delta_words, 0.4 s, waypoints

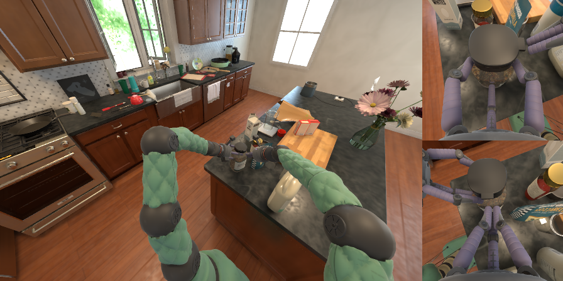R 223 620 566, -33 71 63, 60 -35 72, 4. L 155 651 608, 73 57 39, 66 -41 -63, 74. Camera 811, 0 67 74, 100 0 0

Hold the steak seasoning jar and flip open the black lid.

R left 7 up 2 away 13 tipaway 0 open 3 L right 1 down 1 tipaway 0 close 10
